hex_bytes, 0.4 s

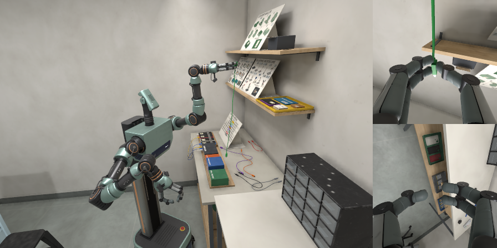R -99 666 730, 49 87 -11, 86 -50 -10, 21, tips 0 -20 130, 12 19 131, -12 18 130. L 269 103 1176, 97 -7 -21, 22 5 98, 2, tips 0 9 145, 12 -10 146, -12 -10 147. Base. Camera 1800, -3 35 93, 100 8 0

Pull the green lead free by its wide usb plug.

6AA79E7F885E751918D4A80080080080080080080080080076449678EB9184F871FFF800800800800800800800800800800800800
